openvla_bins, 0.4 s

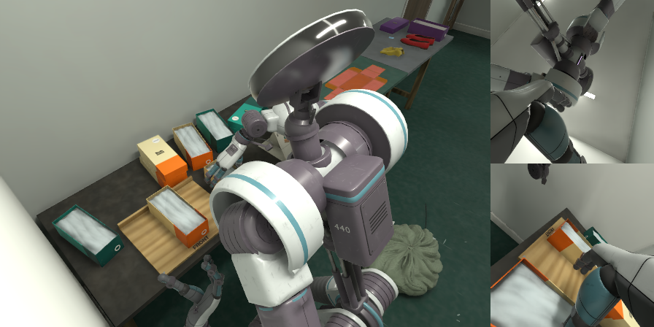R -82 43 1355, -21 55 81, -72 48 -51, 119, tips 21 -17 151, 30 132 152, 6 133 153. L -153 278 855, -51 -78 -37, -85 39 34, 119, tips 21 14 152, 30 -130 154, 6 -130 154. Base. Camera 1100, 0 -72 -70

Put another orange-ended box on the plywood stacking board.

146 128 151 130 130 128 255 128 128 128 128 128 128 128 128 128 128 128 128 128 128 128 255 128 128 128 128 128 128 128 128 128 128 128 128
